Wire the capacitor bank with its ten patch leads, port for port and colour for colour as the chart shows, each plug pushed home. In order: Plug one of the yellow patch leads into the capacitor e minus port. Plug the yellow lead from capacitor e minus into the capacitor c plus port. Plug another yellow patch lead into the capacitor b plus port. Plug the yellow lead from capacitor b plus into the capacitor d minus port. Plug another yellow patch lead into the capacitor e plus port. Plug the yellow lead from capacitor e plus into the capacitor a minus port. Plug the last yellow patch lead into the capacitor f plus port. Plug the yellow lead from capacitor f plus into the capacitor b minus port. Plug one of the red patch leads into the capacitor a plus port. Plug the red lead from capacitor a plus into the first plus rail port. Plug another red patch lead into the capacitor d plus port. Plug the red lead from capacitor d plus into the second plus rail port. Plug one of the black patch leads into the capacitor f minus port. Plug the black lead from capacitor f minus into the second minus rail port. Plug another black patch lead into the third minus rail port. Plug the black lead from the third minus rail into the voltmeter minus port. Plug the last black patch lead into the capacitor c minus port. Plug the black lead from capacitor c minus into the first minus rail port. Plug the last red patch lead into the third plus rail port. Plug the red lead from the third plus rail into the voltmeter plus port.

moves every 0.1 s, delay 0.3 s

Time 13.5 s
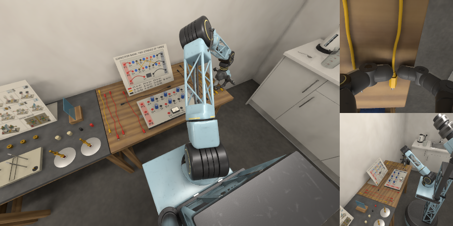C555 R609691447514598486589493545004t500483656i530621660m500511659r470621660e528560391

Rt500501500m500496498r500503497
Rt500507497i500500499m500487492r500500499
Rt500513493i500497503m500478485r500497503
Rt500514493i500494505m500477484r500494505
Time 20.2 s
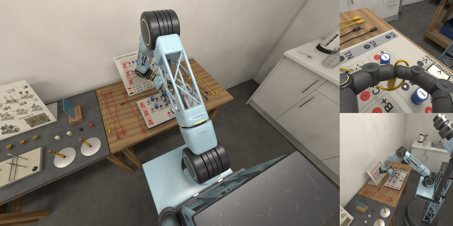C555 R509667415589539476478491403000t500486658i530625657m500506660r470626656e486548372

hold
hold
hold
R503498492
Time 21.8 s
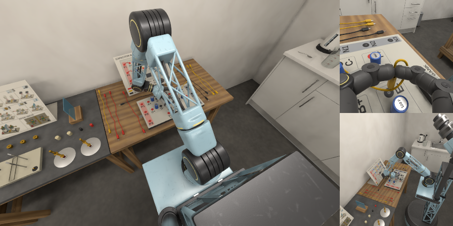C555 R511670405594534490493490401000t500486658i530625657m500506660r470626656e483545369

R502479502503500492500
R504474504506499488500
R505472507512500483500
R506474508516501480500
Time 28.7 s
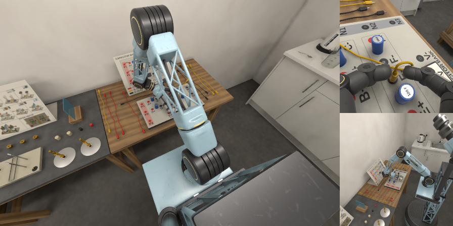C555 R509676406586549487493487401026t500475658i530624658m500525660r470625657e484542367

R479475502500502505500m500499500
R485467502501505509500
R494459502503508515500
R499454502504511519500
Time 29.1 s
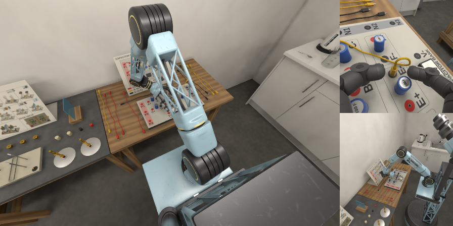C555 R503672407586550487493487401033t500471658i530624658m500527660r470625657e484540365

R504451507506516522500
R508453515508522525500
R513461525509526525500
R519473532510529523500
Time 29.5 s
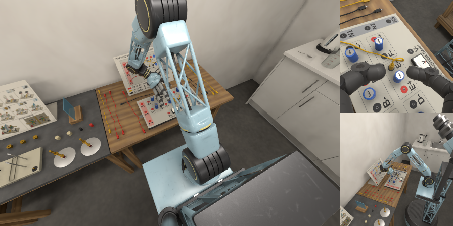C555 R499656408573566482486489402032t500471658i530624658m500526660r470625657e496526356

R524489539511531519500
R528501543512532516500
R532511546513533515500
R535519549515533513500
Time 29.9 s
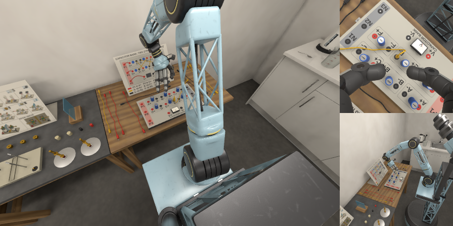C555 R502641417539588473456492411032t500471658i530624658m500526660r470625657e514515348

R539526549516533512500
R541530547518531511500
R542528541519528509500
R538523532519523507500
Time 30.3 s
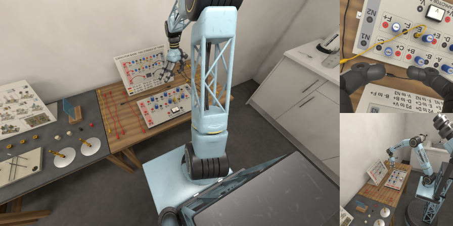C555 R514644435508597479421493439032t500471658i530624658m500526660r470625657e526516352

R530516522517517505500
R522510514514511503500
R513506507509506502500
hold
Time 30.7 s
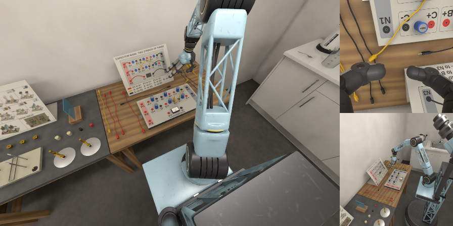C555 R529655453492600503404493473032t500471658i530624658m500526660r470625657e536519356

hold
R501500500
hold
hold
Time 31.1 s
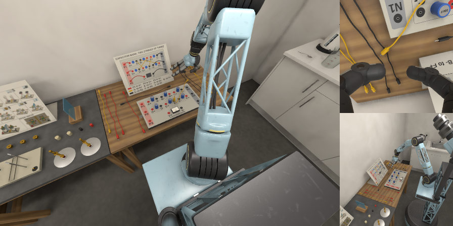C555 R535658457490598517402493482032t500471658i530624658m500526660r470625657e540518354

R500500500500504500500t500501500i500501499m500498500
R499498500500509500500t500505500m500495500
R499497501500515500500
R500496501499521500500m500496500
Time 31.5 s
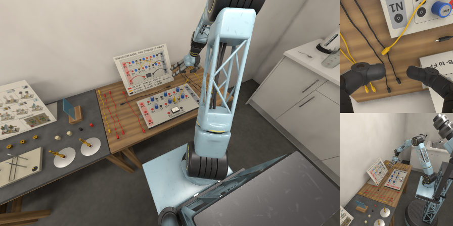C555 R536658457490598517402493482032t500471658i530624658m500526660r470625657e540518354

R501495502499528500500t500503500
R500495502499532500500t500502498i500501499m500494497r500498502
R500496502499534500500t500499499i500502498m500499500r500499500
R501497503498535500500t500500499m500499500
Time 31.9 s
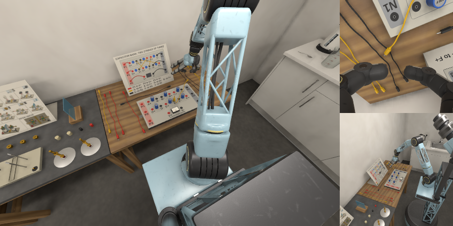C555 R536657458493598519400493503023t500475658i530623659m500522660r470625657e535517354

R501499504499535500500t500504499i500500499m500493498r500498502e467506505
R500500503499535500500t500501501i500503497m500501501r500503497
R500502502499535500500t500501501i500505496r500504497
R501503503499536501500i500503497r500505496
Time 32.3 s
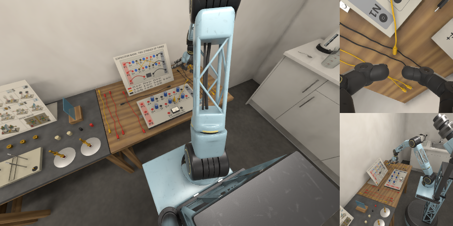C555 R537655459502598518413492549020t500476657i530622660m500519659r470621660e524518354

R502505504499535501500i500504496
R501506504499535501500r500502498
R501506504500535501500
R501507504500535501500
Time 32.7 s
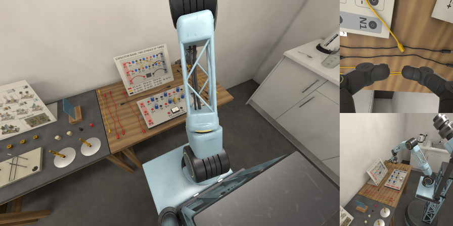C555 R537656460509599514450492586018t500477658i530623658m500519660r470623659e512522357

R501508504500535501500
R501509504500535501500
R502509505500535501500e481521514
R502509505500535501500e482522514
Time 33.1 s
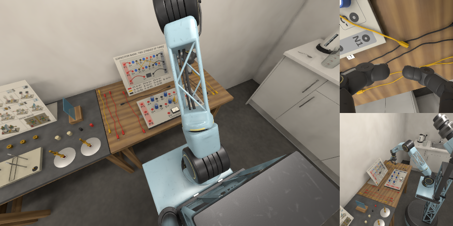C555 R538658461513599508499493600019t500477658i530625657m500520660r470623659e504528361

R502510505501535501500
R502510505501535501500
R502510505501535501500
R501511506501535501500
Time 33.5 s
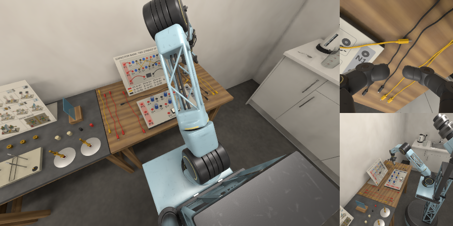C555 R538662463514599500549493587019t500477658i530625656m500520660r470623659e496536367

R502510505501535501500
R502510505501534501500
R502510505502534501500
R502509506502535500500e491520510
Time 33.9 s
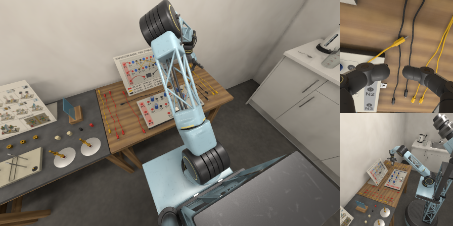C556 R539666465511599495586493551019t500477658i530625656m500520660r470623659e492544373

R501508506502535500500
R500508506501533500500
R501507505501529500500
R502506504501525500500
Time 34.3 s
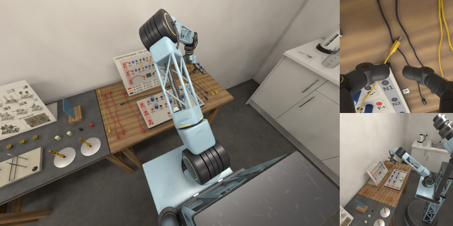C555 R540670467507599493600493502019t500477658i530625656m500520660r470623659e489552377

R501504503501518500500
R500502502501511500500
R500501501500505500500
hold
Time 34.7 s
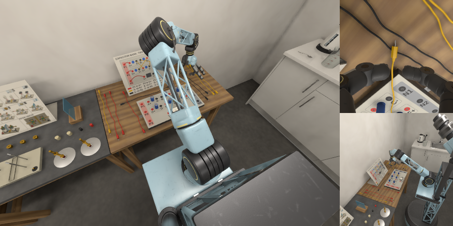C555 R540673470505600492591493460019t500477658i530625656m500520660r470623659e487559381

R501500500500500500500
hold
R500500499
R498505494500499500500
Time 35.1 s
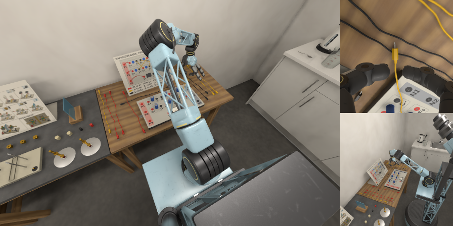C555 R540674470504600492586493450019t500477658i530625656m500520660r470623659e487560381

R495510488500498500500
R492516481500496500500
R491522477500496500500e486498492
R493526482500497500500
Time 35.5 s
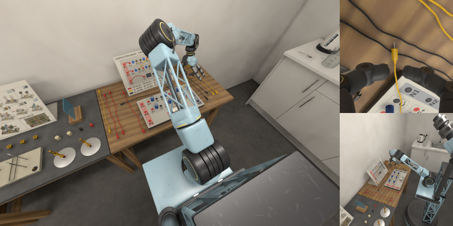C556 R540674469504600492587493451019t500477658i530625656m500520660r470623659e487560381

R496526491
R500521498
R501514500
R500506500
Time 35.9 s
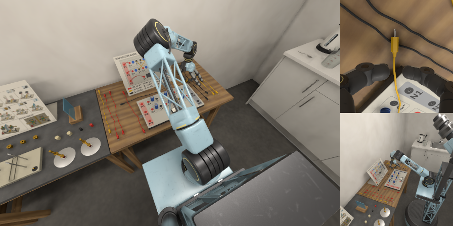C555 R537683462504600492589493455019t500477658i530625656m500520660r470623659e483559379

hold
hold
R499499500503499498500
R499499500506499497500
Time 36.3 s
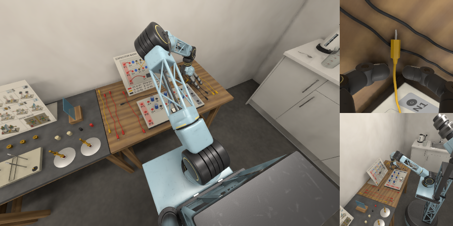C555 R537690461504600492589493455019t500477658i530625656m500520660r470623659e482562380

R499498499507500497500
R501499499507500497500
hold
hold
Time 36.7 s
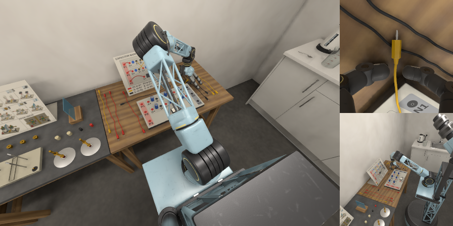C555 R536689461506600496589493456019t500477658i530625656m500520660r470623659e481561379

R500499500500500499500
hold
hold
Rt500502500m500498500r500502498
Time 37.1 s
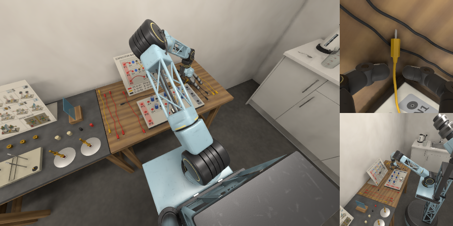C555 R537689461509600502589493455019t500477658i530625656m500520660r470623659e479558376

Rt500505500m500495500
Rt500505500
Rt500505500m500495500
Rt500504500m500495500
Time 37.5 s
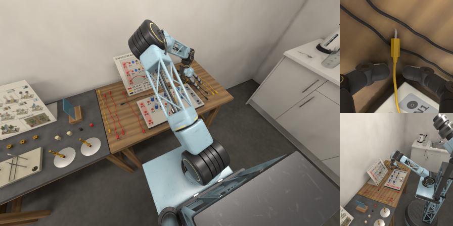C555 R537689461509600502589493455017t500478658i530625656m500519660r470622659e478559376

Rt500504500m500495500
Rt500504500m500495500
Rt500504500m500495500
R500499500t500504500m500495500
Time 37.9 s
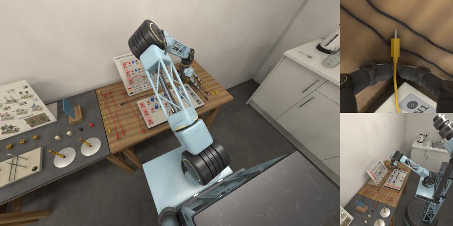C555 R537689461509600502589493455007t500483658i530625656m500513660r470622660e478559376

R500494500t500505499m500494499
R500487500t500503498i500499501m500495497
R500477500t500510493i500495505m500485490r500499500
R500470499t500515489i500493506m500477483r500496503
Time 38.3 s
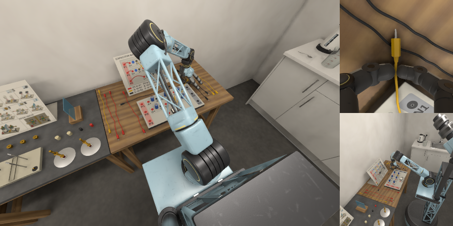C555 R537689461509600502589493455001t500486659i530625656m500510661r470622660e478558376

R499469495500501500500t500517489i500493506m500474482r500493506e496484487
R498472488500502500500t500516490i500492506r500494504e494483484
R495480475500505500500t500514491i500492506m500479486r500495503e490481479
R493488462500508500500i500492506r500496503e487480474
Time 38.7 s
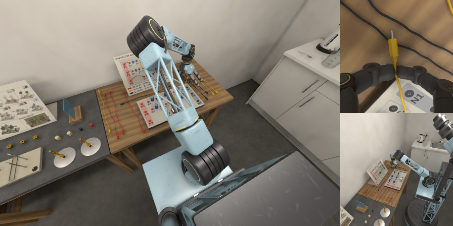C555 R536680461509600502589493455000t500487658i530621660m500508660r470617663e478554373

R491495457500509500500i500492505r500492505
R492500461499509500500i500492505m500478486
R495510473499506500500i500492505r500497502
R498520485499503500500i500492504m500478485r500497501
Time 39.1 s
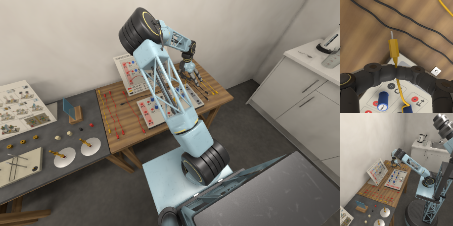C555 R535672451509600503586493449000t500489657i530612667m500506658r470610668e474546364

R499527494
R500528498499501499500r500498501
R500522500i500496502r500496502
R500515500500500500500i500496502r500495502
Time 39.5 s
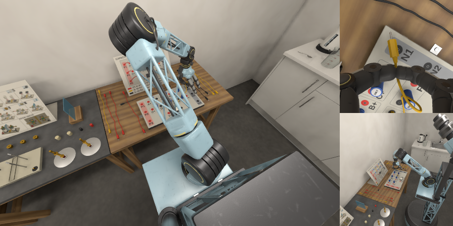C555 R532675439509600502581494442000t500489657i530602673m500506658r470605672e471542358

R500508500r500496502
Rr500493503
Rr500492504
R501504499i500499500
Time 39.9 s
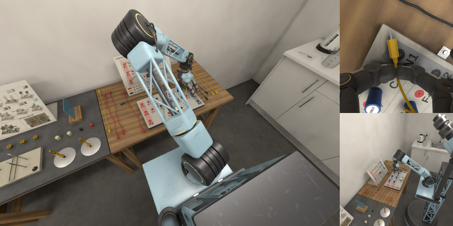C555 R532684439511599500580491441000t500489657i530596676m500506658r470604672e470548363

Rr500494503
Rt500508494i500508496m500486491r500500501
Rt500497499i500517491m500502498r500506497
Rt500489502i500523487m500513501r500512493
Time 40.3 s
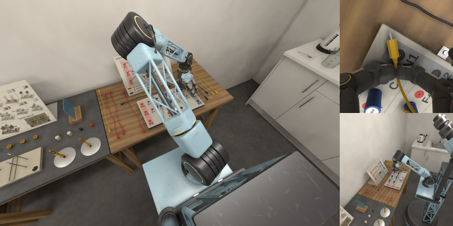C555 R532684439512599499580490441000t500489657i530595676m500506658r470604672e469549363

Rt500487502i500519487m500516502r500512492
Rt500487503i500514489m500514502r500512491
Rt500487503i500509493m500507501r500510491
Rt500489504m500502501
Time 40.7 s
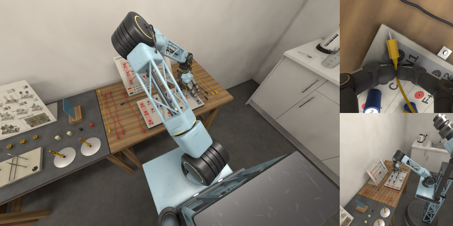C555 R532685439511599499580491441000t500487656i530610668m500510658r470610668e469549363

R499501500t500490504
R499495500r500503497
R499488501t500493504m500499500r500503497
R500481501500499500500t500498503r500503497e498493492
